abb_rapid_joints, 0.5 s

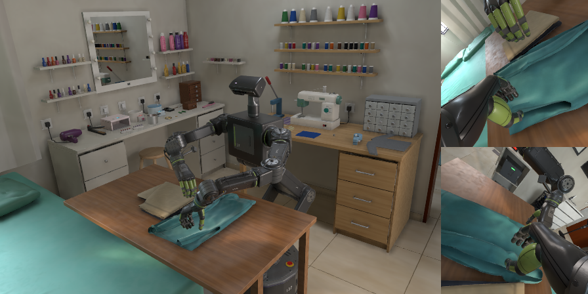R joints 80 13 -70 76 91 -68 -26, 511 80 906, 1 3 -100, 10 99 4, 39, tips 16 21 124, 21 75 126, 4 76 125, -13 76 122, -28 78 109. L joints 83 38 -82 52 115 -74 -67, 601 255 847, -1 3 -100, -25 97 4, 31, tips 15 -24 124, 21 -70 125, 4 -70 125, -12 -71 122, -28 -73 109. Torso joints 323. Base. Camera 1264 1335 1644, -57 -75 -34, -79 62 -5
T_ROB_R: MoveAbsJ [79.6,12.5,-70.0,75.8,91.4,-68.5,-25.8], vmax, fine, tool0;
T_ROB_R: g_MoveTo 39.4;
T_ROB_R: Set_thumb [15.5,20.8,124.1];
T_ROB_R: Set_index [20.8,74.5,125.5];
T_ROB_R: Set_middle [4.2,75.8,125.0];
T_ROB_R: Set_ring [-12.8,76.0,121.9];
T_ROB_R: Set_little [-27.8,78.0,109.0];
T_ROB_L: MoveAbsJ [83.2,38.4,-82.2,52.2,115.3,-74.0,-66.6], vmax, fine, tool0;
T_ROB_L: g_MoveTo 30.9;
T_ROB_L: Set_thumb [15.3,-23.9,124.0];
T_ROB_L: Set_index [21.2,-69.6,124.8];
T_ROB_L: Set_middle [3.9,-70.0,125.4];
T_ROB_L: Set_ring [-12.2,-70.9,121.9];
T_ROB_L: Set_little [-27.9,-73.1,109.1];
Set_torso [322.8];
Set_base [0.0,0.0,0.0];

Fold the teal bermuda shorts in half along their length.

T_ROB_R: MoveAbsJ [77.8,5.8,-73.3,66.4,91.5,-68.0,-33.9], vmax, fine, tool0;
T_ROB_R: g_MoveTo 42.0;
T_ROB_R: Set_thumb [15.0,17.8,124.0];
T_ROB_R: Set_index [20.8,75.3,125.5];
T_ROB_R: Set_middle [4.1,75.6,125.0];
T_ROB_R: Set_ring [-12.9,75.8,121.9];
T_ROB_R: Set_little [-27.7,77.8,109.0];
T_ROB_L: MoveAbsJ [82.7,37.1,-81.9,49.1,115.5,-75.6,-70.5], vmax, fine, tool0;
T_ROB_L: g_MoveTo 31.1;
T_ROB_L: Set_thumb [15.4,-23.5,124.1];
T_ROB_L: Set_middle [3.9,-70.2,125.4];
T_ROB_L: Set_little [-27.9,-72.9,109.1];
Set_base [0.1,-0.1,0.0];
